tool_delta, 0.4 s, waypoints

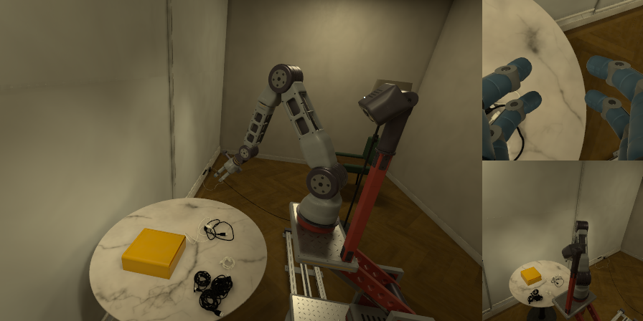R -53 585 1141, -51 76 39, 48 -12 87, 49, tips 18 -35 147, 18 30 147, -18 30 147, -18 -30 147. Base. Camera 835, 4 39 92, 100 -9 0

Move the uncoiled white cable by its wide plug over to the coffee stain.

R443414557510513501485t500510499i500493498m500493498r500507498 B500501500
